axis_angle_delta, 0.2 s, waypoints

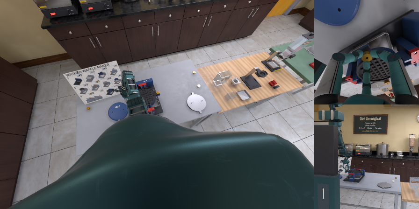R 551 48 133, 2 -17 -98, 51 -85 16, 22, tips 0 -19 151, 17 10 151, -17 10 152. Base. Camera 89 -18 905, 41 -13 -90, -30 -95 0

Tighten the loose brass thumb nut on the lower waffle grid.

position: 0.0 -0.1 0.0; rotation: 0.04 -0.14 -0.99 52.6; gripper: 0.6; thumb: 0.0 1.3 -0.6; index: -1.5 -1.0 -0.9; middle: 1.6 -1.1 -1.0
base: 0.0 0.0 0.1
